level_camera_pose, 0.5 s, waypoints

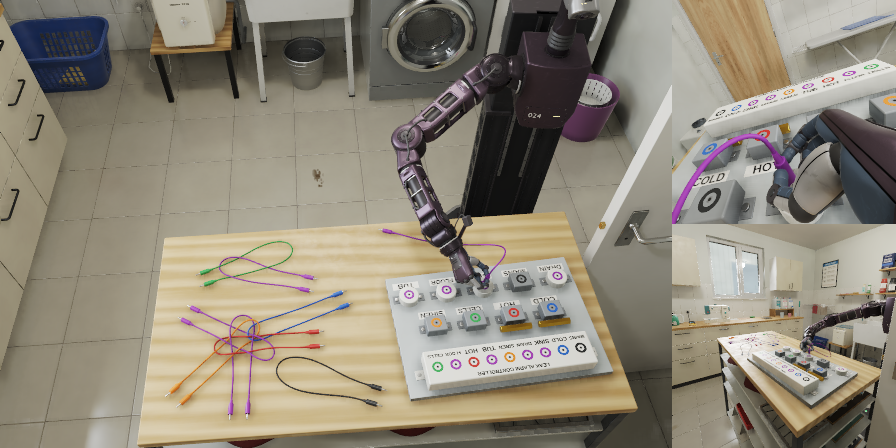R 362 1358 854, 84 51 -15, -19 2 -98, 2, tips 14 29 90, 15 48 91, 5 38 53, -9 36 47, -18 35 43. Base. Camera 1427, -2 79 61, 100 3 0
R590840464584551485481502402002t500500500i500500500m500500500r500500500l500500500 B500500500

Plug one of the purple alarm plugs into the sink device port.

R590841464584552485481502402000t501507497i502492495 B500501500
